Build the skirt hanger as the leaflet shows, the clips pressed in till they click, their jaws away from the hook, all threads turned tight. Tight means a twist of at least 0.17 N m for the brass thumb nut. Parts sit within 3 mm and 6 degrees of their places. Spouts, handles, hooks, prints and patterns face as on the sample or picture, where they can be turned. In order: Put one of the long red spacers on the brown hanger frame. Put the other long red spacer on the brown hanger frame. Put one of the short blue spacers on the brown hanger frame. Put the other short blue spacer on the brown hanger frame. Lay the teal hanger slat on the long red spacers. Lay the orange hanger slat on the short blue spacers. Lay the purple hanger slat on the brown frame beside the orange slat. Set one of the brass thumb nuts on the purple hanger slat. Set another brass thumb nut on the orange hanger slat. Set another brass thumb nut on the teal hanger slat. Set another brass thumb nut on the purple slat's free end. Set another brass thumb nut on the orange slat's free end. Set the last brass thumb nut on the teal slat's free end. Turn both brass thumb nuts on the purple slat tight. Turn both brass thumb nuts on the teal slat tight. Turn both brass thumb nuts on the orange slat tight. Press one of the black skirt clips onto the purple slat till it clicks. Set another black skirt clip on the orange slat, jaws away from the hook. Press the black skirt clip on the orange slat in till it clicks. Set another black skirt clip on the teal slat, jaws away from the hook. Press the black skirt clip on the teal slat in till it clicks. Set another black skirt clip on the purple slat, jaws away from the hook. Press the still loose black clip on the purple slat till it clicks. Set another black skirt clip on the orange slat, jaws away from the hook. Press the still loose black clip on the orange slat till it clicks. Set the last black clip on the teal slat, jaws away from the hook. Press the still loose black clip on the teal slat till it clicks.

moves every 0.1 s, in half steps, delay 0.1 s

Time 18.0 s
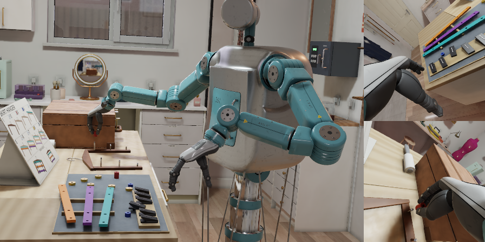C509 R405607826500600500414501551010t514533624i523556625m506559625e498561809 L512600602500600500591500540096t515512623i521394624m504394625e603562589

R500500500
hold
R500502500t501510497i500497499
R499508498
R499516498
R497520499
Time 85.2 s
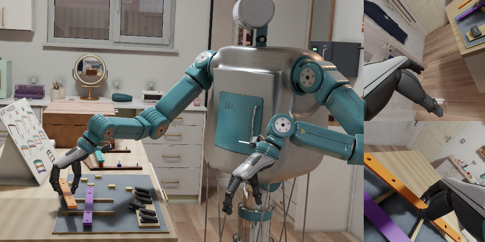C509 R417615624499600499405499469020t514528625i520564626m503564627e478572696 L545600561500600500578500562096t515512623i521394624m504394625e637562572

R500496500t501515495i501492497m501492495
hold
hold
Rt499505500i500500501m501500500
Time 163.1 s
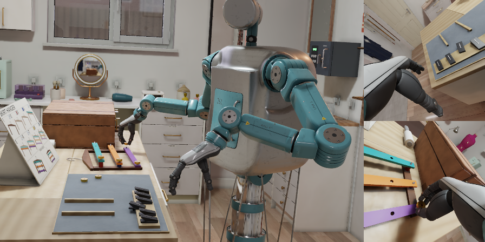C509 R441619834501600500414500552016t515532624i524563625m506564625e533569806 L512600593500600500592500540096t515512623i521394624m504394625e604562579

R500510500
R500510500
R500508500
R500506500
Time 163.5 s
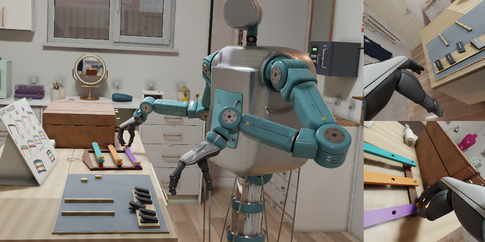C509 R441621834500600500414500552016t515532624i524563625m506564625e533570805 L512600593500600500592500540096t515512623i521394624m504394625e604562579

hold
hold
hold
R500500500t500505498i499498499m500497499
R500502500t500499500i500499500m500499500
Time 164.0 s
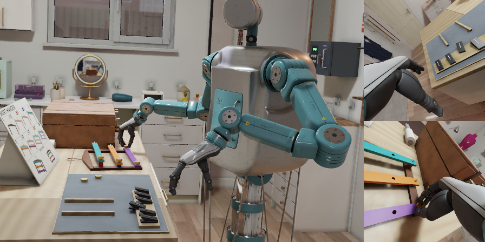C509 R441622834500600500414500552016t515532624i524563625m506564625e533570805 L512600593500600500592500540096t515512623i521394624m504394625e604562579

Ri500501500m500501500
R500498500t500499500i500502500m500502500
R500488500t500499500i500503500m500503500
R500478500t500498500i500503500m500503500
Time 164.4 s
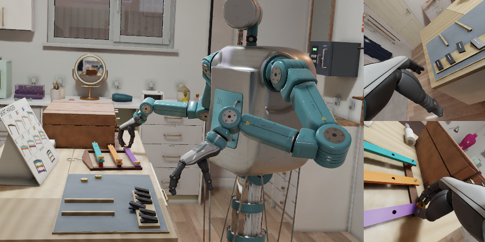C509 R441622834500600500414500552020t515530624i524564625m506565625e533570805 L512600593500600500592500540096t515512623i521394624m504394625e604562579

R499460498t500492500i500507500m500507500
R498444494i500505500m500505500
R496438482500498500500
R496444465498496501500
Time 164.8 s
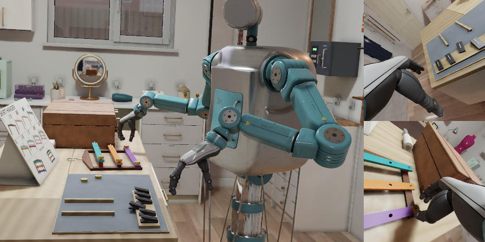C509 R441612833500600501414500552033t515523624i524571625m506572625e533568806 L512600593500600500592500540096t515512623i521394624m504394625e604562579

R492460443498494501500
R486480422500492500500
R481494405500490500500
R481498394500488500500e484510491
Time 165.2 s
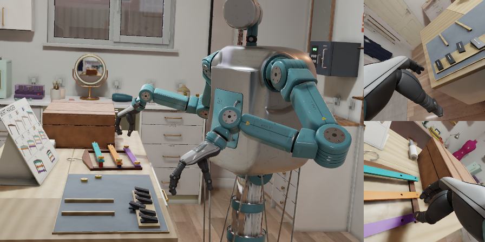C509 R439606823500600500412500548034t515522624i524571625m506572625e533568807 L512600593500600500592500540096t515512623i521394624m504394625e604562579

R481500387500488500500
R481500387500488500500
R479500388498488501500
R479500388497486499500
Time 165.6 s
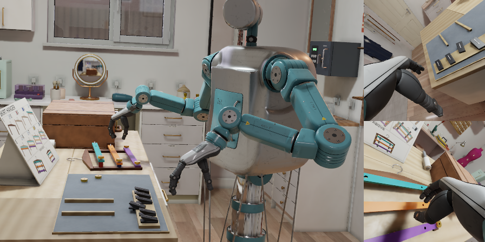C509 R435605800500600501409499541034t515522624i524571625m506572625e528570804 L512600593500600500592500540096t515512623i521394624m504394625e604562579

R479500388499486498500
R481500387500488500500
R481500387498488501500
R481500387498488501500
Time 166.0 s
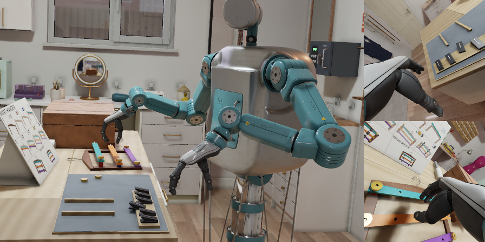C509 R431605773500600501405500531034t515522624i524571625m506572625e519574799 L512600593500600500592500540096t515512623i521394624m504394625e604562579

R480500390500488500500
R479500388500488500500
R479500388500486500500
R481500387498486501500
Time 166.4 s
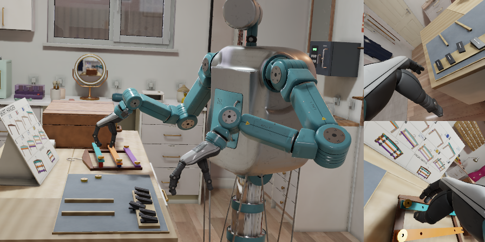C509 R427605750500600501403500523034t515522624i524571625m506572625e508578788 L512600593500600500592500540096t515512623i521394624m504394625e604562579

R482500389498488501500
R482500389500488500500
R481500387500488500500
R481500387498488501500
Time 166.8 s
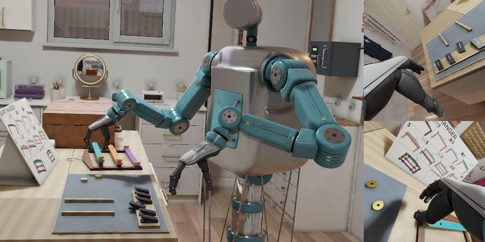C509 R423605727500600501401500514034t515522624i524571625m506572625e499581773 L512600593500600500592500540096t515512623i521394624m504394625e604562579

R480500390498488501500
R482502396500488500500
R484506412500490500500e473488440
R488516430498492501500e483490455
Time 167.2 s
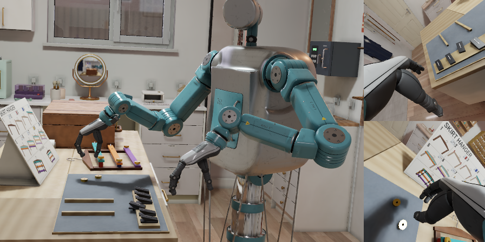C509 R419606707500600501400500507034t515522624i524571625m506572625e491580756 L512600593500600500592500540096t515512623i521394624m504394625e604562579

R492530456498494501500
R497542475
R498540490
R499530496
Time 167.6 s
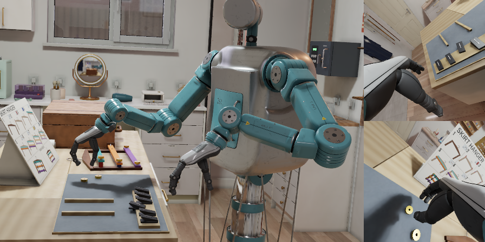C509 R418612696500600500400500502034t515522624i524571625m506572625e490579749 L512600593500600500592500540096t515512623i521394624m504394625e604562579

R500514500
hold
hold
hold
R500508500
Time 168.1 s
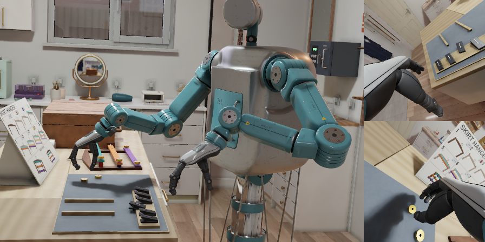C509 R417615696500600500400500502034t515522624i524571625m506572625e491580749 L512600593500600500592500540096t515512623i521394624m504394625e604562579

R499516498
R500528496
R500534496
R501536497
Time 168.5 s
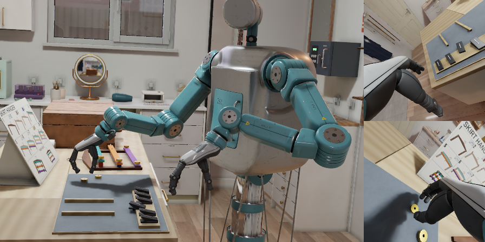C509 R417619695500600500400500502034t515522624i524571625m506572625e491580748 L512600593500600500592500540096t515512623i521394624m504394625e604562579

R499530498
R499524498
R500518500
R500510500
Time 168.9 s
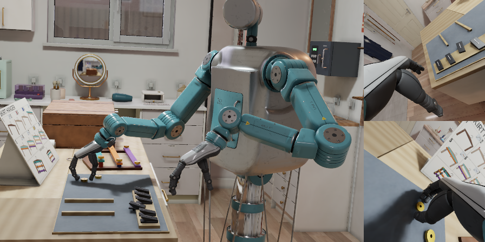C509 R417625695500600500400500502034t515522624i524571625m506572625e493581747 L512600593500600500592500540096t515512623i521394624m504394625e604562579

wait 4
R500502500
hold
hold
Rt500506500i499496500m500495500
Rt500511500i499490500m500489500
R500504500t500512500i500490500m500488500
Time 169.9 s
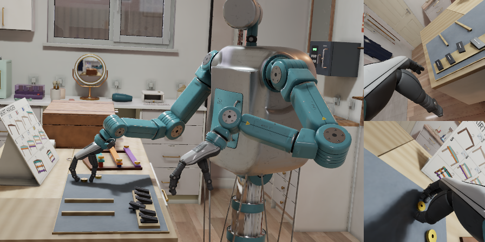C509 R417626695500600500400500502033t515522624i524570625m506571625e493582747 L512600593500600500592500540096t515512623i521394624m504394625e604562579

Rt500503499i500501500m500499499
Rt501507498i500500499m500499499
Rt501512497i499498499m500497498
Rt501513497i499494499m500494498
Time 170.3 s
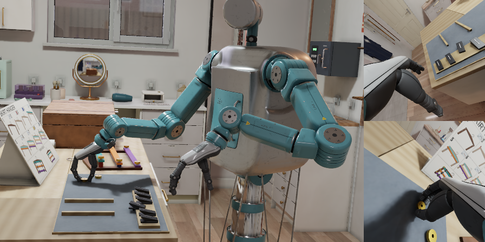C509 R417626695500600500400500502021t515529624i524565625m506564625e493582747 L512600593500600500592500540096t515512623i521394624m504394625e604562579

hold
R500498500m500493498
R501490502t501511497
R500476500t500509498
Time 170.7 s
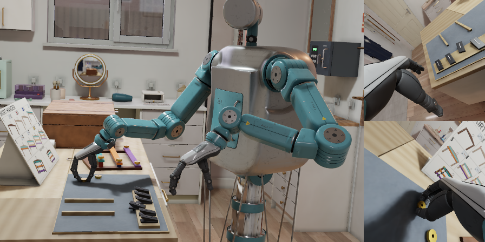C509 R417626695500600500400500502017t515531624i523563625m506564625e493582747 L512600593500600500592500540096t515512623i521394624m504394625e604562579

R500460500t500507498i500497499m500495498
R498456501
R498464501
R500478500i500498500
